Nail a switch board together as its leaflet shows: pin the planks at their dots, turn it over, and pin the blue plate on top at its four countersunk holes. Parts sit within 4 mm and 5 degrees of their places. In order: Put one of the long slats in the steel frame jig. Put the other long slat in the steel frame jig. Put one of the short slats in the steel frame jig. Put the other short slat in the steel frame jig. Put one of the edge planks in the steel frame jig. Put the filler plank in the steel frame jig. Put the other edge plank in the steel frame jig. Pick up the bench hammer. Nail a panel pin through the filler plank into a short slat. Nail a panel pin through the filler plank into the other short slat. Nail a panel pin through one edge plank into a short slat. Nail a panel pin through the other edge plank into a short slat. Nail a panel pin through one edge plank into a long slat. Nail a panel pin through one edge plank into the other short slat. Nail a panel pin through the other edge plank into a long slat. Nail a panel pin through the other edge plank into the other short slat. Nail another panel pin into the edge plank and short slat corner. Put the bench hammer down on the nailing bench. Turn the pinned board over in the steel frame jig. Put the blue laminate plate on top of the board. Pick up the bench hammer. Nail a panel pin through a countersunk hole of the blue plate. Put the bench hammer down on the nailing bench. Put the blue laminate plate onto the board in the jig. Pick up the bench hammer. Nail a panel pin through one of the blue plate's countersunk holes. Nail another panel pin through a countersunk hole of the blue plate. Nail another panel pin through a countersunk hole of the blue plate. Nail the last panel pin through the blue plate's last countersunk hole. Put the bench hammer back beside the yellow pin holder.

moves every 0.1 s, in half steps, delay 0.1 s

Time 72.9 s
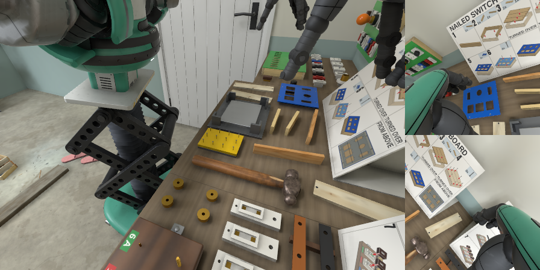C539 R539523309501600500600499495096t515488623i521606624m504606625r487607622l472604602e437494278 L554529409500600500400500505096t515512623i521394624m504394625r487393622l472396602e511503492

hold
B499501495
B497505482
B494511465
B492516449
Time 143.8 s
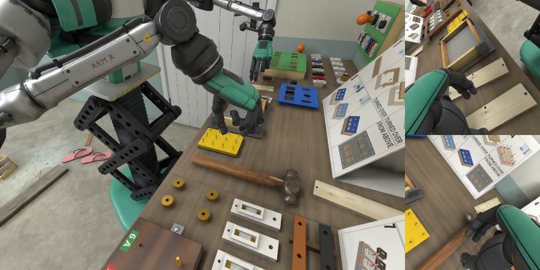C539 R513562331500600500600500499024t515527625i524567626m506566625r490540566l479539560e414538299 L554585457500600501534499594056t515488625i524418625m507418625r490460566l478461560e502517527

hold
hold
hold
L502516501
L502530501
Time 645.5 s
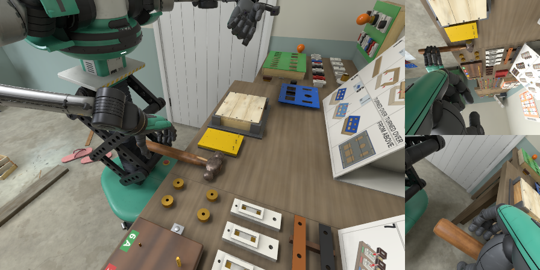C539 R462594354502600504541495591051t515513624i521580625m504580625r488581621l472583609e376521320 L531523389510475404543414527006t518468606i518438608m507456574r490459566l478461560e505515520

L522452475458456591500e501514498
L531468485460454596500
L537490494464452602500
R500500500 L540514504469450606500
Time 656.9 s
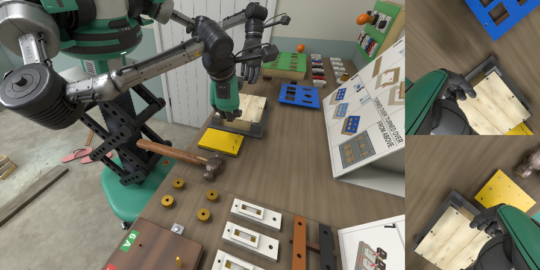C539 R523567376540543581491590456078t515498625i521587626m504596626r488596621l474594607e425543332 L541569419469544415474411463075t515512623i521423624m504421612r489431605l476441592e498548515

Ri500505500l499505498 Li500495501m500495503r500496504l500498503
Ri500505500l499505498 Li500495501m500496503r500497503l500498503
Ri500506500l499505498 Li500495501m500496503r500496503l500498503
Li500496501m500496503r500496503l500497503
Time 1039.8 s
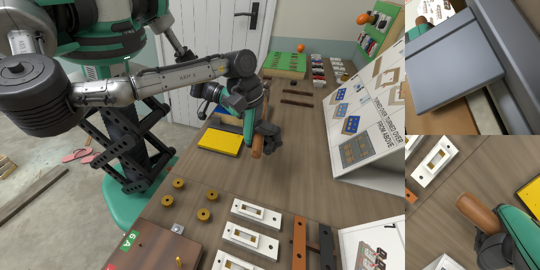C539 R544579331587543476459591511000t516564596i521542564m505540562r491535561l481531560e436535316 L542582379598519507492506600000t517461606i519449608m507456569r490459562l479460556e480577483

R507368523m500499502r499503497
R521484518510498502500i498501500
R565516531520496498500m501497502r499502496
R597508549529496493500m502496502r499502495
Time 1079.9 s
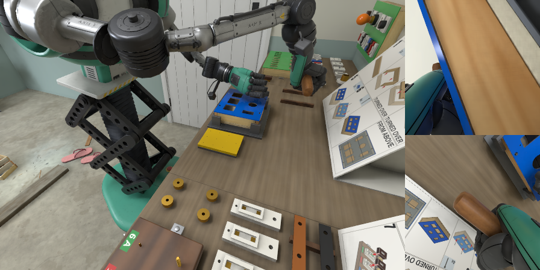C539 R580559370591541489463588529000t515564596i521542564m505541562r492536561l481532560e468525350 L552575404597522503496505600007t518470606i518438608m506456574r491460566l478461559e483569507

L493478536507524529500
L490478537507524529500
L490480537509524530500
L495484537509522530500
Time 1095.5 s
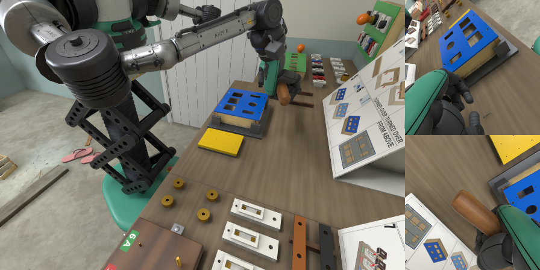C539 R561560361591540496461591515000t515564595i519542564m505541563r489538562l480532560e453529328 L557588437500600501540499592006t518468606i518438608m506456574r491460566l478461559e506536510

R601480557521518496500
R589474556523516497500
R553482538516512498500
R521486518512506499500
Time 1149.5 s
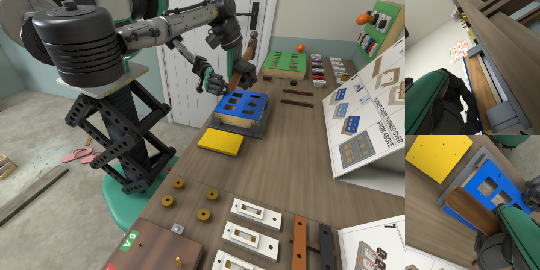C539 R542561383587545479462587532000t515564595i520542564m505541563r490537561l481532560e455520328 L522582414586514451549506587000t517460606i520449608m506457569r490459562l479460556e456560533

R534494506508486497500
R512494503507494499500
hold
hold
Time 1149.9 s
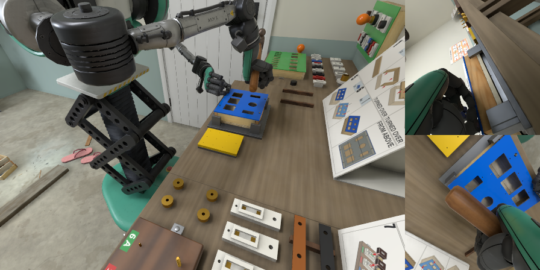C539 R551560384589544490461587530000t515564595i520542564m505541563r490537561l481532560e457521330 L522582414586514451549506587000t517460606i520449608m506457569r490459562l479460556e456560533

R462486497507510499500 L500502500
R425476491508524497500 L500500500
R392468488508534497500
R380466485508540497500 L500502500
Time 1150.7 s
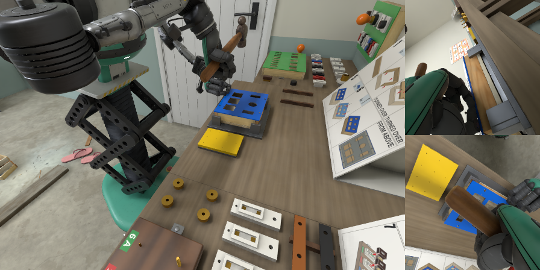C539 R519552380583540463477587544000t515564595i520542564m505541563r490537561l481532560e446519319 L522582414586514451549506587000t517460606i520449608m506457569r490459562l479460556e456560533

R456486492504518500500
R483514495500508504500
R491626481472502529500e527528527
R484708471453500547500e549552552
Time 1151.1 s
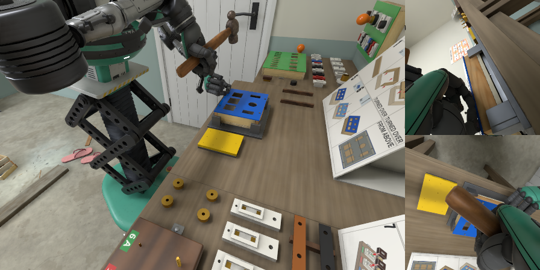C539 R508550378578540452484587546000t515564595i520542564m505541563r490537561l481532560e444518317 L522582414586514451549506587000t517460606i520449608m506457569r490459562l479460556e456560533

R493564490487500514500i501500500m500499501r499501497e514514517
R512356523539500467500r499502496
R510338522m500498502r499502495
R505458504517498490500i501500499m501496501r499502494
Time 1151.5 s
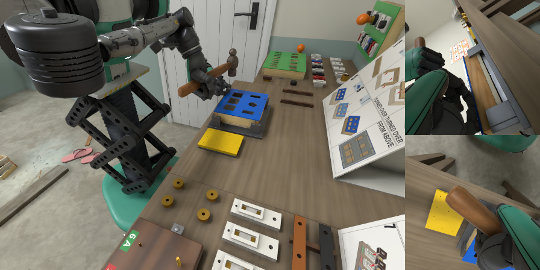C539 R508560376574542448477590538000t515564595i521542564m505541563r490537561l481532560e447519320 L522582414586514450549506587000t517460606i520449607m506457569r490459562l479460556e456560533

R548532501500484504500r500502493
R597524512502470501500m501495500r500501493
R623508519505462498500
R624506521508458497500
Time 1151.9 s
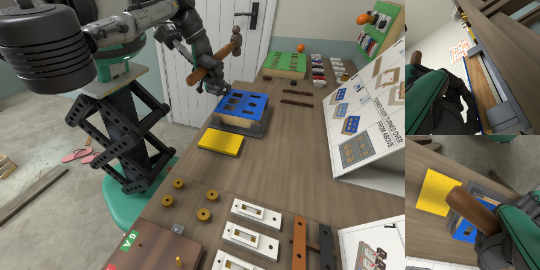C539 R517557378580542458475588540000t515564596i521542564m505541563r490536561l481532560e447519320 L522582414586514451549506587000t517460606i520449608m506457569r490459562l479460556e456560533

R620504520509458495500
R610504518509462495500
R589502515506470496500
R562502512508478497500
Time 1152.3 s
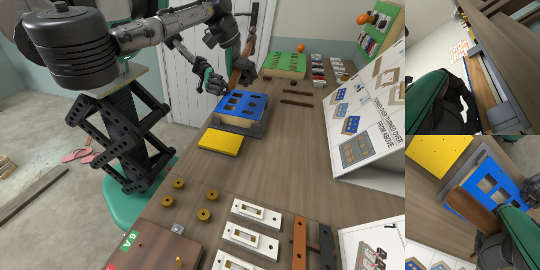C539 R541558383589541481467588533000t515564596i521542564m505541562r490536561l481532560e453520326 L522582414586514451549506587000t517460606i520449608m506457569r490459562l479460556e456560533

R534498508507486499500
hold
R502496501
hold
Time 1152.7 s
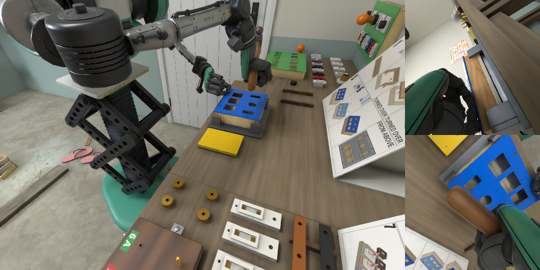C539 R550559385591540490464588530000t515564596i521542564m505541562r490536561l481532560e456521329 L522582414586514451549506587000t517460606i520449608m506457569r490459562l479460556e456560533

hold
hold
L501506503
L501502503
hold
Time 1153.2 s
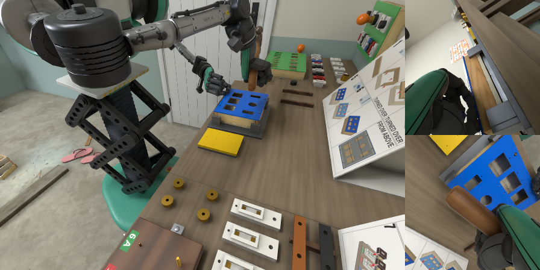C539 R550559385591540491464588530000t515564596i521542564m505541562r490536561l481532560e456521329 L522582414586514451549506587000t517460606i520448608m506457569r490459562l479460556e456560533

hold
hold
R482494486504504502500 Li500502499
R469494471501506503500 Lt501500500i500501500
R473494473501506503500e483488479 Lt500501500i500499500
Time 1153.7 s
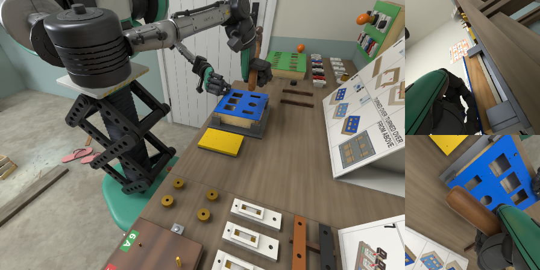C539 R549559384591540490464589530000t515564596i521542564m505541562r490536561l481532560e455521328 L522582415586514451549506587000t517460606i519448608m506457569r490459562l479460556e456560533

Re494490493 Lt500502500i500498500
Lt500503500i500497500
Lt500504500i500497500e489508495
Lt501509501i499490500m500500502r500500502l500500501
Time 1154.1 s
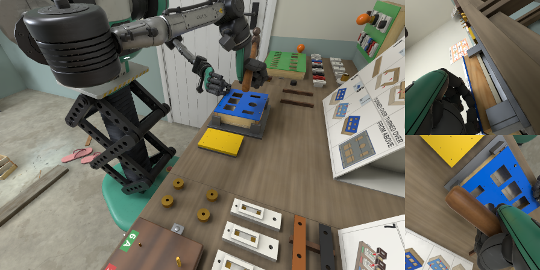C539 R546558380590540487465589529000t515564596i521542564m505541562r490536561l481532560e453519325 L522582415586514451549506587000t517462606i519447608m506457569r490459562l479460556e456560533

L499500497t501509501i498489500m500500503l500501502e484512493
Lt501508501i498490500m500500504l500501503
Lt502506501i499494500r500500502e473520486
Lt502501500i499500500r500500502l500500502e459530480
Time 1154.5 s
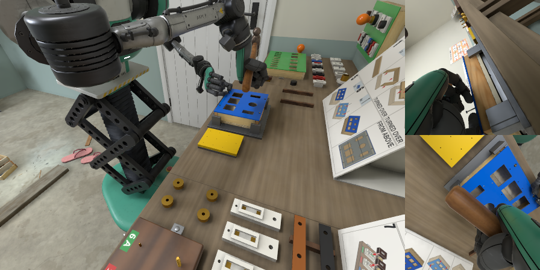C539 R546558380590540487465589529000t515564596i521542564m505541562r490536561l481532560e453519326 L522582414586514451549505587009t516470606i518436607m506457572r490459564l479461558e454561532

R495496498 Lt501497499i500504499m500500499r499500500l501500500e446538470
R470494474501506503500 Lm500500498r500500498l501500498
R444490447498512505500 L498498499t501498500m500500497
R427490431495516507500 L498492499i500501500r500500498
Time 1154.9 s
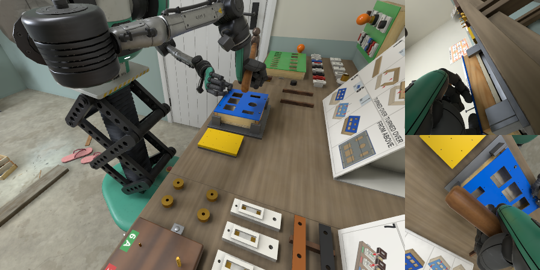C539 R544558379590541485465589529000t515564596i521542564m505541562r490536561l481532560e452519324 L522582415586514451549505587008t516470606i518437607m507457572r490460564l479461558e446567528

R426490429495516507500 L498484499m500499498l500499499
R426490429495516507500 L500468504501502503500l500499499e507490510
R428490429494516508500 L507456514508502508500t500499500i500501500r500499499
R426490429494518508500 L515456531514504517500i500500501m500500505r500500504l500501503
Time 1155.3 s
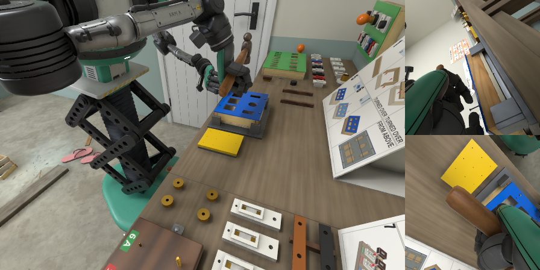C539 R529557364586542473464590527000t515564596i521542564m505541562r490536561l481532560e441517315 L522580415586515451549505587007t517469606i518438607m507456570r490460562l479460556e448566529

R428490429495518507500 L522466545521502527500t500498500i500501500m500501504r500500503l500501503
R434490436498516505500 L526470551524504530500t500500501i500500501m500500502l500500502
R443492445498514505500 L528472547526504531500m500500501r500500501l500500501
R456494457498510505500 L528478525523504532500
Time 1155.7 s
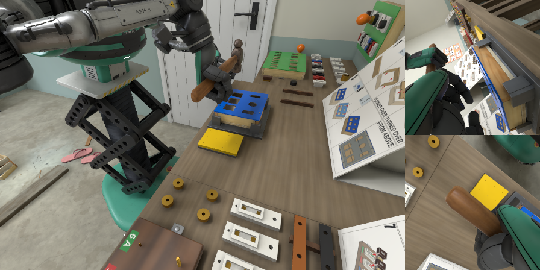C539 R515555350581544461463590525000t515564596i521542564m505541562r490536561l481532560e428516308 L526573423581534452551502586005t517467606i518438607m507457573r490459565l479461559e450564531

R470494469500508504500 L530486502522502534500
R483496484 L531494483522500534500
L532496477521500533500
L534498473521500533500
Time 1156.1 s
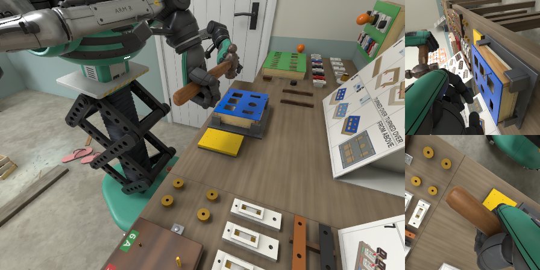C539 R508554343578545455462589524000t515564596i521542564m505541562r490536561l481532560e422515306 L532571425569559458552500585006t517468607i518438608m507457574r490460566l478461559e466560530

L532496472521502533500
R499496502505500498500 L532496472521502533500
L532496472521502533500
L533496471520502535500
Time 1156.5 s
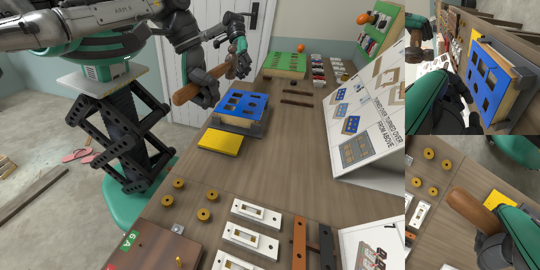C539 R508554343577545455462589524000t515564596i521542564m505541562r490536561l481532560e422515306 L538572420553579468553499585006t517468607i518438608m507457574r490460566l478461559e484558520

R498498499 L533496471520500535500
R498498499505500498500 L533498471521500533500
L533500471521502533500
L533500471521502533500
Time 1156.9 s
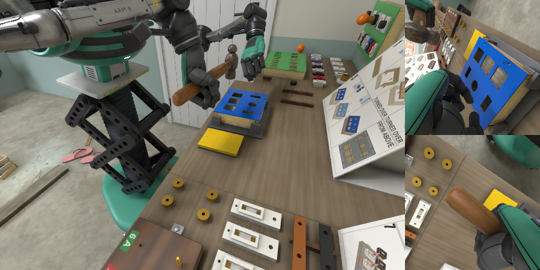C539 R508554342578544455463590524000t515564596i521542564m505541562r490536561l481532560e421515306 L544572414532593480554500584006t517468607i518438608m507457574r490460566l478461559e498556504

L533500471521502531500
L533506471521500531500
L531518474518500530500
L518544484512500518500
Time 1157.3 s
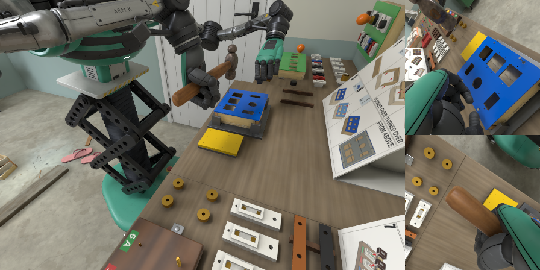C539 R508554342578544455463590524000t515564596i521542564m505541562r490536561l481532560e421515306 L550573409509599495555500584006t517468607i518438608m507457574r490460566l478461559e507549487

L507566494506500507500
L500566500
L499546502
L500522500
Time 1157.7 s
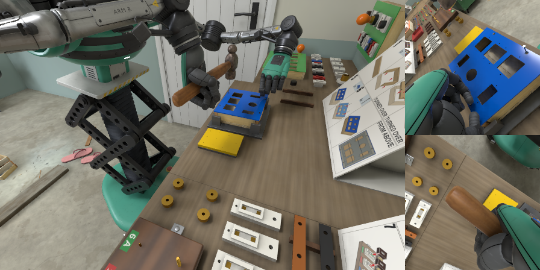C539 R508554342578544455463590524000t515564596i521542564m505541562r490536561l481532560e421515306 L552584407499600500555500584006t517468607i518438608m507457574r490460566l478461559e508549480

hold
L499510502
hold
hold
hold
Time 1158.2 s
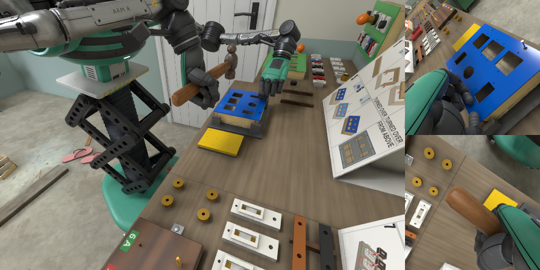C539 R508554343578544455463590524000t515564596i521542564m505541562r490536561l481532560e421515306 L552586407500600500555500584005t517468606i518439607m507457574r490460566l478461559e508549480

R498496545511508494500e526494509 L501514503
R495496592517516490500e558498523 L501516503i499499501
R493498630521520487500e584504537
R495496635522520485500 L500516504t501500501
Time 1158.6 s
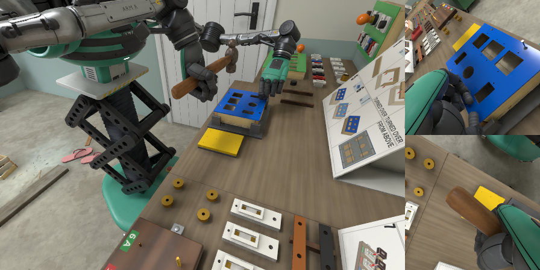C539 R507554354576543452468590531000t515564596i521542564m505541562r490536561l481532560e427515308 L552586407500600500555500584005t517468606i518439607m507457574r490460566l478461559e508550480

R494498624521518487500 Li499498503
R494496598518516488500
R498498556
R496522518504502502500
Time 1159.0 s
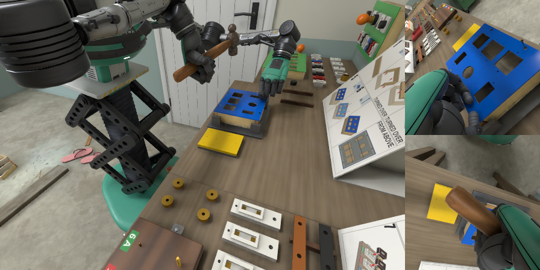C539 R506554377573542446480588542000t515564596i521542564m505541562r490536561l481532560e445516318 L552586407500600499555500583005t517467606i518439607m507457574r490460566l478461559e508550480

R491636481474500530500
R484718467454498550500 Li499498503
R496568489488498517500i499500500m500500502r500502498e514516519
R511366520535500470500m500499502r500503498e470450469 Lt501501502i499497504
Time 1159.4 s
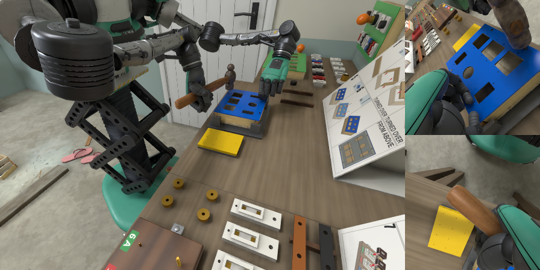C539 R504581373564545437462589524000t515564596i521542564m505540563r491535560l481531560e452525325 L552586406500600499555501584004t518467606i518439607m507457574r490460566l478461559e508550480

R503444508514500489500i498500499m500499501
R486626481475498528500m501496501
R496558489491498511500m501495501r499502496 Lt500501501
R517350521536500463500i500500499m501495500r498502494 Lt500501501i499496503
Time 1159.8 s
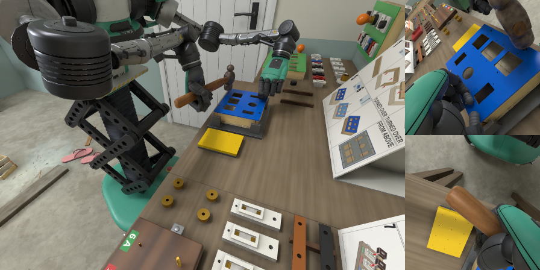C539 R503581373563545437462589525000t515564595i520542564m505540563r491537562l481531560e451524325 L552585407500600499555500584004t518467607i518440608m507457574r490460566l478461559e508550480

R512332523538500462500
R499448497514498489500i502500500m500499501r500501495 Lt499502502
R502516440494490508500i503500500m500498501r501502494
R515494391490482509500r501502493e419478445 Lt499502501i498496504
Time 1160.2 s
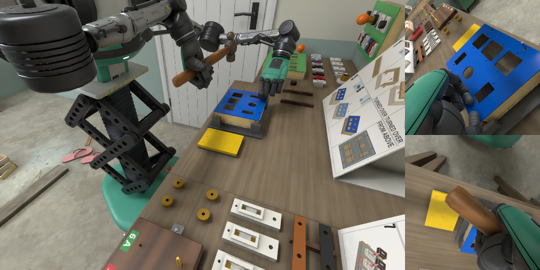C539 R505560375572544445476589539000t515564595i521542564m505541563r490537561l481532560e447519320 L552586407500600499555500584004t518467606i518439607m507457574r490460566l478461559e508550480

R514472364492478508500i502500499m501496501r501501492
R509470369495478507500i500500499r500501492 Lt499503501i498495504
R509476395498484505500i499500499m501495500r499501492
R509482425498488504500
